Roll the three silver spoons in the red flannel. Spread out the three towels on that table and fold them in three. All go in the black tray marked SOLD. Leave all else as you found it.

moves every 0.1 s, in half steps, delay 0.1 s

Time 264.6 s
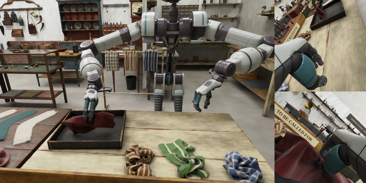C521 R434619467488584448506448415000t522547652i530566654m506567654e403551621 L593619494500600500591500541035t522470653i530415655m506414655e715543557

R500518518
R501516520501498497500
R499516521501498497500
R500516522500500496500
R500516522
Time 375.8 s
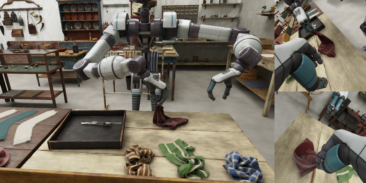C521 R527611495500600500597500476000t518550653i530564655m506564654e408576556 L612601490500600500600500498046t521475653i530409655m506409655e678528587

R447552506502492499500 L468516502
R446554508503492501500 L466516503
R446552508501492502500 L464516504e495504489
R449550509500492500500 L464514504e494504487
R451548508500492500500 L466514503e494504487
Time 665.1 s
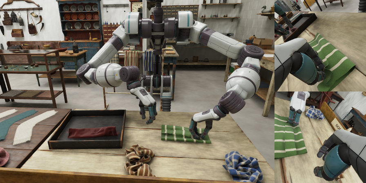C521 R511618463500600500562500422030t522533653i530583655m506584655e412585559 L581643459497600501593503465003t521456653i530432654m506432654e670554528

Lt500495500i500505500m500505500
Lt500495500i500505499m500505500
Lt500495500
Lt500494500i500504499
Lt501493498i500505499m500502499
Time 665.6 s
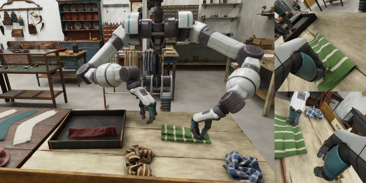C521 R511618463500600500562500422030t522533653i530583655m506584655e412585559 L581643459497600501593503465000t521451654i530436655m506439655e670554528

Lt502485494i499511496m500505497
Lt503476490i499518493m501507496
Lt503474489i498519492m501508495
Lt503475490m501507496
Li495515493
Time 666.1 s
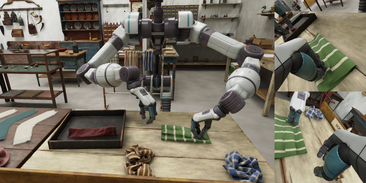C521 R511618463500600500562500422030t522533653i530583655m506584655e412585559 L581643459497600501593503465000t521447653i535441654m506441654e670554528

Li493511495
hold
Li496514494
Lm501508496
hold
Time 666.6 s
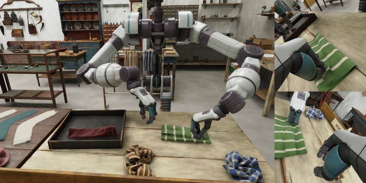C521 R511618463500600500562500422030t522533653i530583655m506584655e412585559 L581643459497600501593503465000t519445652i532440654m505440654e670554528

Li493511495
Li493509495
Lt504480492i494511495
Li498515494
hold
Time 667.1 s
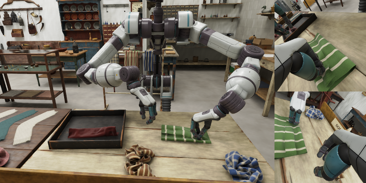C521 R511618463500600500562500422030t522533653i530583655m506584655e412585559 L581643459497600501593503465000t517443651i529440654m505438655e670554528

hold
Lt509480492
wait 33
L501492502
L500482504
L499472507
L500468509
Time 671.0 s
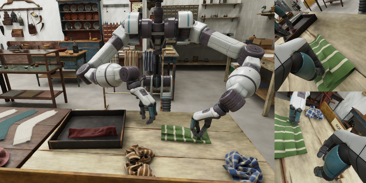C521 R511618463500600500563500422030t522533653i530583655m506584655e412585559 L581640460498600501594503465000t515444651i527439654m504437655e671553529

L500466509
L498466510t506505502i504499501m501499500e512478503
L500466509t505505501i504495501m501497500
L501468506t504506501
L499474507i501496501m500497500
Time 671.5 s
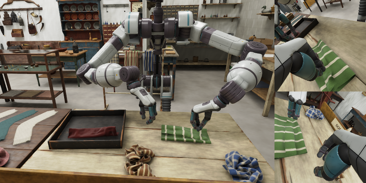C521 R511618463500600500562500422030t522533653i530583655m506584655e412585559 L581631462498600501593502465000t517444651i530438654m505436655e674548530

L498480505t502504500i501498500m500499500
L499488503t502500500
Lt501495498i500504499m500503499
Lt502486495i499509497m501505497
Lt502485494i499511496m501506497
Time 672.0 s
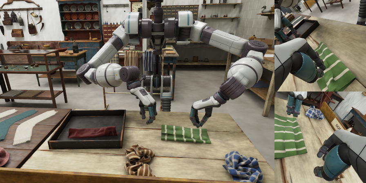C521 R511618463500600500562500422030t522533653i530583655m506584655e412585559 L581627463498600501593503465000t519447651i532435655m505435655e675546531

R503500501t500499500i500501500m500501500 Lt502490496i500507497m500503498
R506502504500502500500t500495500i500505500m500504500 L501502502500494500500t501501499i500498499m500495500
R510506506499504498500m500505500 L503502505498486501500t501519502i501483502m499483501
R512506510499506498500 L503502507498480501500t501527502i500475502m499478502
R514504511500508500500 L503502507501476502500t500529502i500479501m501479501
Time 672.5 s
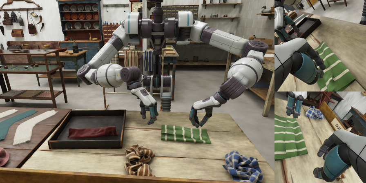C521 R512619464500600499561499421037t521529653i530587655m506587655e412586559 L581628463497600500595503469000t519449651i533433654m505431654e677546532

R517506512498510501500 L503502507501474502500t500518501i499483500m501486500
R517508512498510501500 L503504507498472501500i498492499
R520508513500510500500 L503504507498470501500t501502500e525486528
R520508515499510498500 L504504509499468503500e525484528
R521508516497512499500 L504502509499466503500i499500500
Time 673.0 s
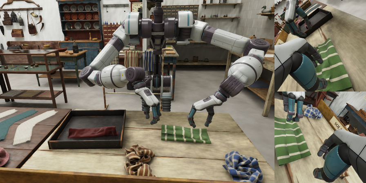C521 R517621467500600499554499416040t521528653i530588655m506589655e415589561 L582629465497600500600503494049t520477653i531408655m505408655e683545539

R522512518498512501500 L505506511498464501500
R526508516498512501500 L505504511498464501500t501499500m501500499
R525508515498512501500 L505504511499464503500
R524510517498514501500 L503504512499462503500
R524510517497514499500 L503504512498462501500i500501499
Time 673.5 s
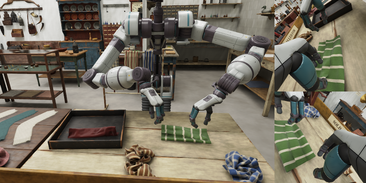C521 R524624471501600497543497410040t521528653i530588655m506589655e420595563 L583630468496600498595504531048t521476653i530408655m506408654e689542546

R525510519499512498500 L503504512498462501500
R525512519500512500500 L504504509498462501500
R524512517498512501500 L503504510500462500500
R524510517498512501500 L505506511500462500500
R523510515498512501500 L505506511498464501500
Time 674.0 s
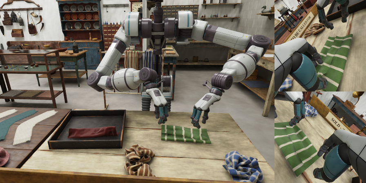C521 R530627476501600496532496405040t521528653i530588655m506589655e427601565 L584631471497600497578504563047t521476653i530409654m506408654e693541553

R523512515500512500500 L503506510498466501500e505510515
R520512515499512498500 L502506508498468501500
R520512515497510499500 L503506507498468501500
R520514515498508501500e519514502 L503506507498470501500
R520510513498508501500 L503504507498474501500
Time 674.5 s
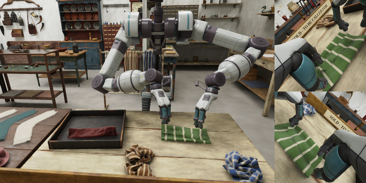C521 R536630480501600494522494403040t521528653i530588655m506589655e434607567 L585633473497600495555506584047t521476653i530409654m506408654e694545557

R516510510500508500500 L503506505500478500500
R514512511500508500500 L501508506500480500500
R512512507500506500500 L501508506500484500500
R510514506500504500500 L501508506500486500500
R507512505 L501506502500490500500
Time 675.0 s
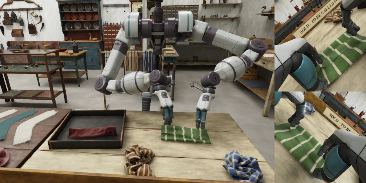C521 R540633483501600494515494401040t521528653i530588655m506589655e439610568 L586634475498600494538506592047t521476653i530409654m506408654e694549559

R506512504500502500500 L501510502
R503512501 L501510502499498498500
R503514501 L501512502
R503514501 L501512502500500500500
R503514501 L501514502
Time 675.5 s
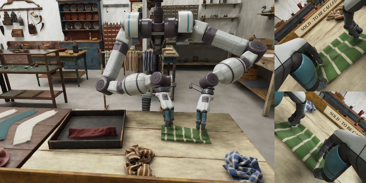C521 R541636483501600494514494401040t521528653i530588655m506589655e440612570 L586637475498600494534506594047t521476653i530409654m506408654e693551559

R503516501 L501516502
R501516502 L498518501
R501516502 L498516501
R501516502 L498516501
R502514499 L500514500
